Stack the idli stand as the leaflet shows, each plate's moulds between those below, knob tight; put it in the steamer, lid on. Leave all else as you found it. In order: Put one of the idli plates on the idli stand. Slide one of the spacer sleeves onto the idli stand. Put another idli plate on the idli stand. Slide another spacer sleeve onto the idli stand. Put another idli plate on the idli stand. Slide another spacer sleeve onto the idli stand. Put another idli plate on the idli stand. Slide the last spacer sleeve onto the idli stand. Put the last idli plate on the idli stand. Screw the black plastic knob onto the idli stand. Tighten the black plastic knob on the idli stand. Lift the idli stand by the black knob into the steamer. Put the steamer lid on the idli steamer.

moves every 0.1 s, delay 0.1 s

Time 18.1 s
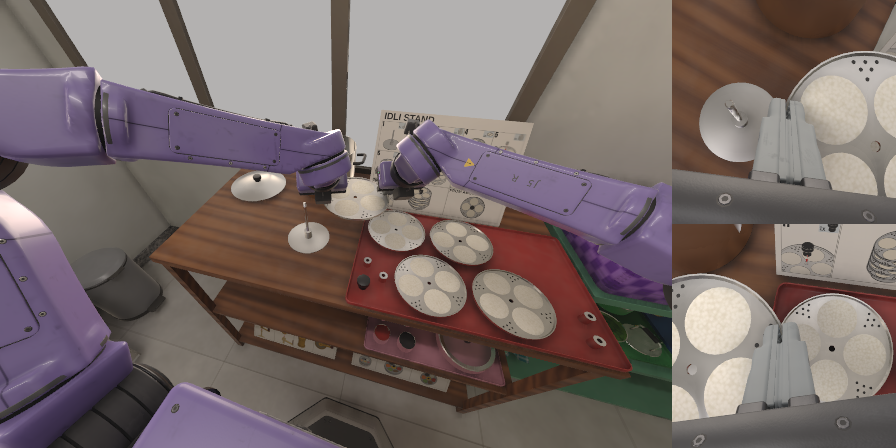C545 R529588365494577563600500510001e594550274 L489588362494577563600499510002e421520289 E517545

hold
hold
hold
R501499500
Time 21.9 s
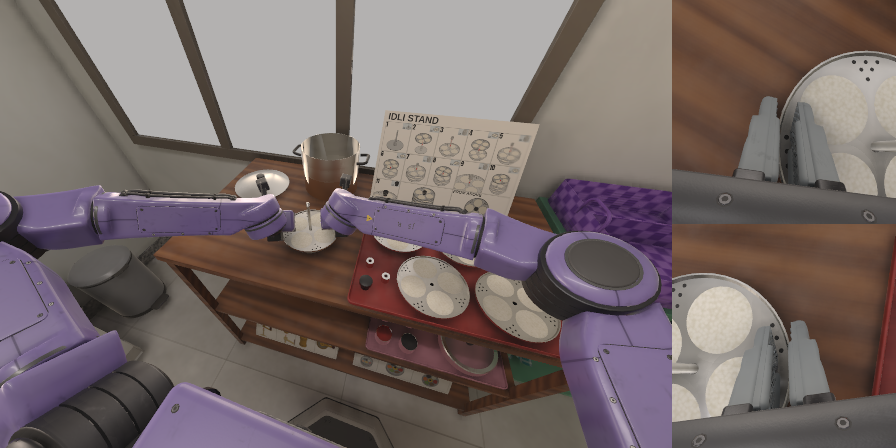C545 R498620368494577563600500510013e571563288 L458620365494577564600499510014e388554296 E517545

R502491498500500500516 L498493500
R504482494 L496485499
R513479482499498500500 L487477497
R523485467497496500500 L478475494
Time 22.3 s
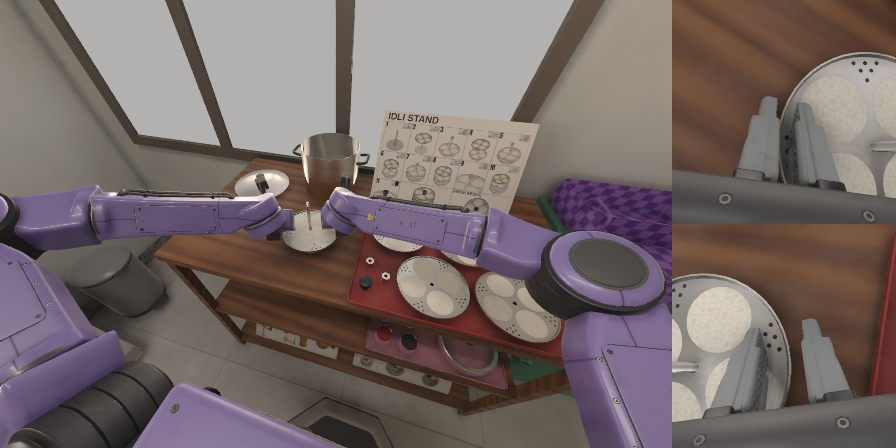C545 R499617367494577563600500510029e573560286 L458617364494577563600500510014e386554294 E517545

R532494455495495499500 L468476492e469534472
R536499450495495499500 L464479491e468549471
R536503450495495499500 L462482490e470561471
R534504453495495499500 L463485491
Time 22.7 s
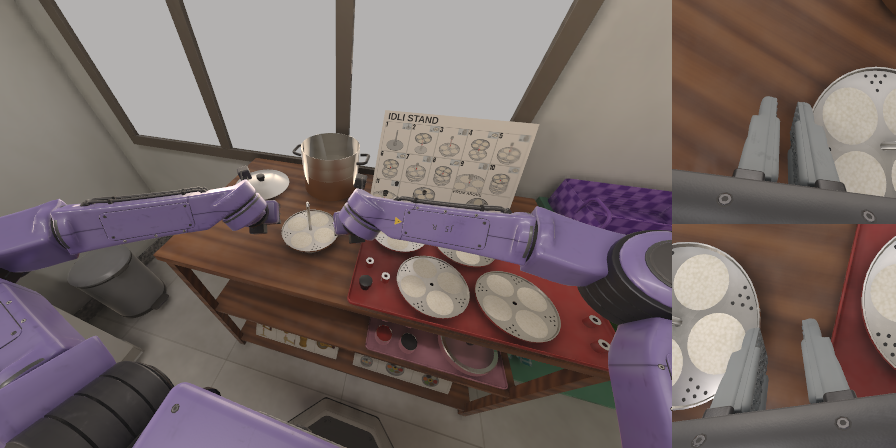C545 R507614355491580560599500514029e584557282 L449611362495577563600499509014e379563287 E517545

R529504460495496499500 L467488492
R522503469 L474490494
R513502481 L483494496
R507502491498499500500
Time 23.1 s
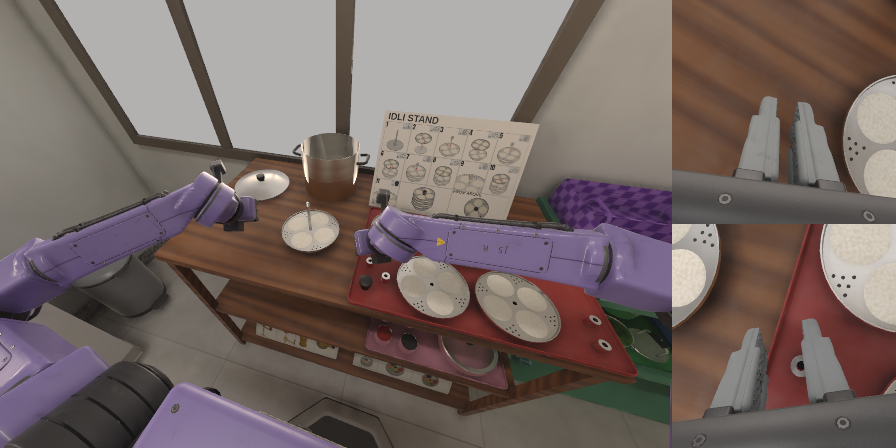C545 R517615342489582556598500519029e597555275 L439606359495577563600499509014e373580279 E517545

hold
hold
hold
hold
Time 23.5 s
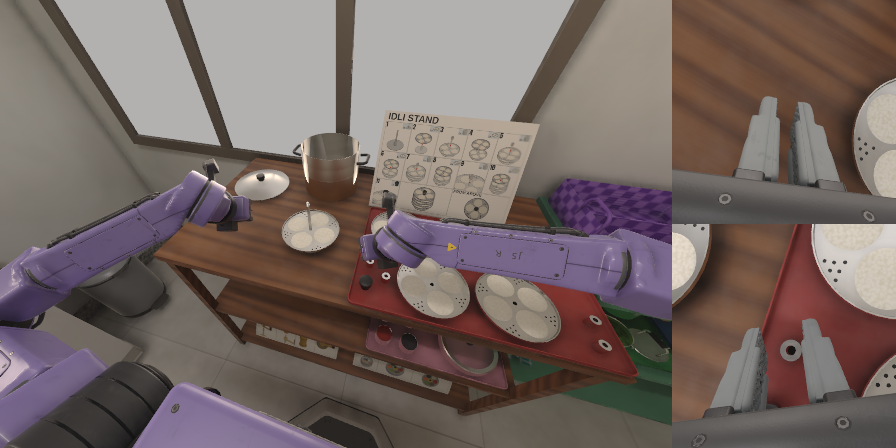C545 R519616339489583555598500520029e600555273 L437605359494577563600499510014e372583278 E517545

R500507500
R501515500
R501519500
R501519500
